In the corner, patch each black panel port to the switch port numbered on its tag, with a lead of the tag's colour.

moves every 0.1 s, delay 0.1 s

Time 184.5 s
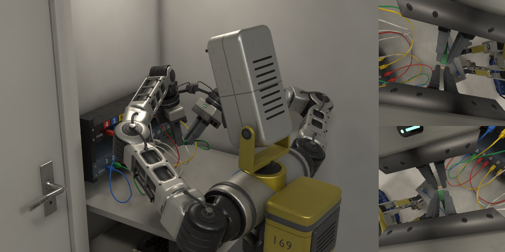C521 R502658624441577475460500592013e602639649 L497659622522597509540500408010e470626549

hold
hold
L493501496
L480503489500499500500
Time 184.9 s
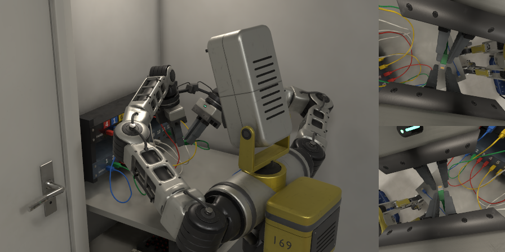C521 R502658624441577475460500592013e602639649 L497659622522597509540500408018e470626549

R502496504500501500500 L476511479500494500500
R506488512500503500500 L485523469500488500500
R508482522500507500500 L496534462500483500500e460512462
R507486540500516499500 L501540456500479499500e463512459
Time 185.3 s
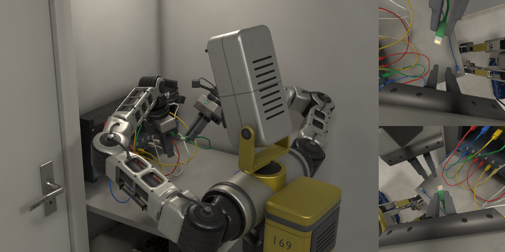C521 R504655628440577476463500593013e603639649 L489666611520597512551500414018e458629540

R504491556500525499500 L503544453500477499500
R503494564500529500500 L503546452499477500500
R503495566500529500500 L504543454499478500500
R503495566501529500500 L504535462500482499500
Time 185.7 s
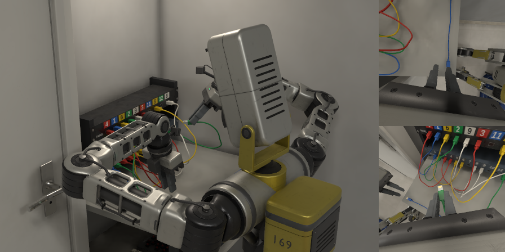C521 R506651651436577498498501600013e606639648 L490684592515597519576500435018e444635523

R501495566501530500500 L503526473500487499500
R499496566501529500500e486491503 L501513486499493500500
R494500564500526500500e480489504 L500504495e500497498
R483506555501519500500e472491506
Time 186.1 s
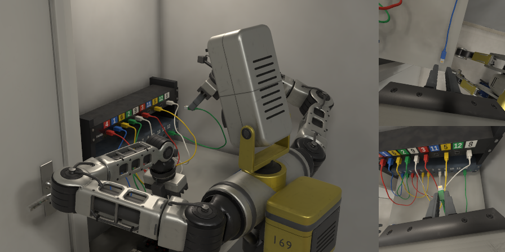C521 R505649679441577524538500592013e602637649 L491693582512597521586500449018e440639514

R471513544501512500500e464493507
R463517534501506500500
R463516526
R470512518
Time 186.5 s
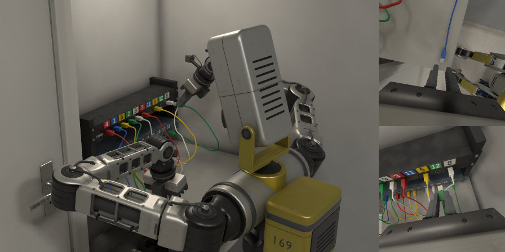C521 R493654697446577533552500585013e588634651 L491693582512597521586500449018e440638514

R478506511
R488502505
hold
R499500500
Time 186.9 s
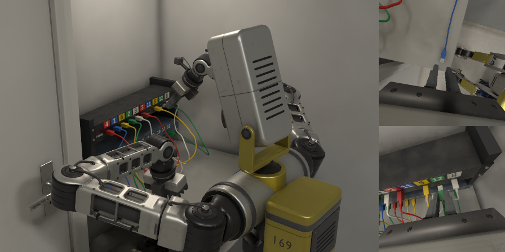C521 R486657701446577533552500585013e578634651 L491693582512597521586500449018e440638514

hold
hold
hold
hold
R497501502500500501500
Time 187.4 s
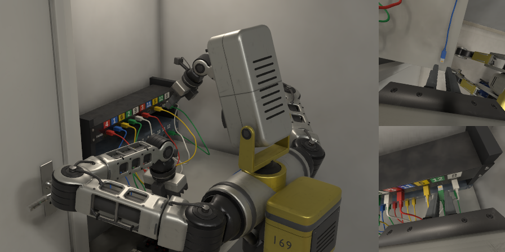C521 R486657701446577533552500585013e577634651 L491693582512597521586500449018e440638514

R494502503501500502500
R493502504
R494501504
R494500504
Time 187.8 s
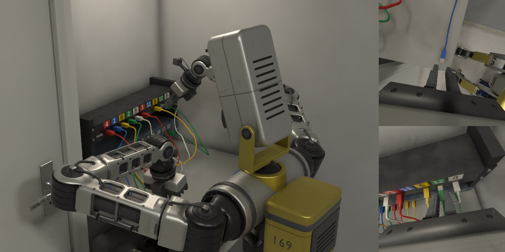C521 R484657702444576534552500585013e576635652 L491693582512597521586500449018e440638514

R494500503
R494500503
R494500503
R494500504
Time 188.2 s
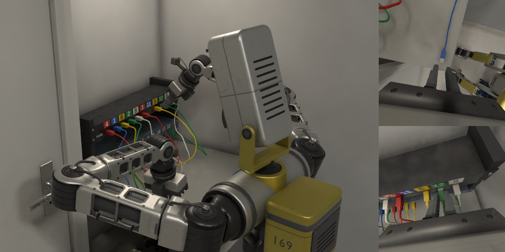C521 R482657703445576534552500585013e574635651 L492693582512597521586500449018e440638514

R493500504
R493500504
R493500504
R493500504
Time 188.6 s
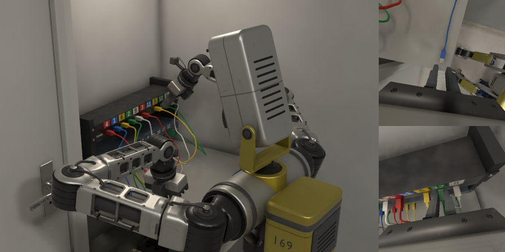C521 R482657704445577533552500585013e572635651 L492693582512597521586500449018e440638514

R493500504
R492500504
hold
R492500505
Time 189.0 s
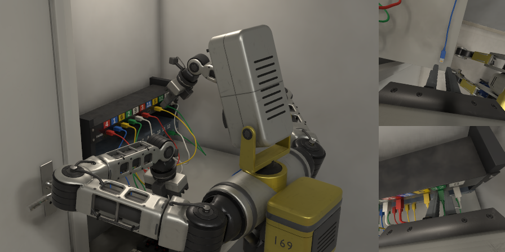C521 R481657704446577533552500585013e571634651 L492693582512597521586500449018e440638514

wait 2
R491500505
hold
R495500503
R500501500502500502510
R500501499502500502507
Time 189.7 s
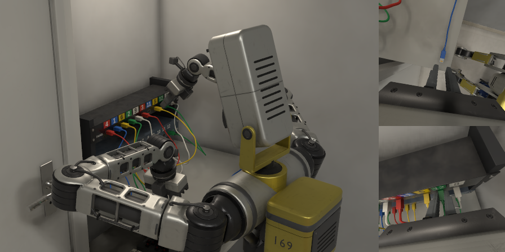C521 R481657704446577533552500585013e571634651 L492693582512597521586500449018e440638514

hold
R501500500
R502498499
R509490495
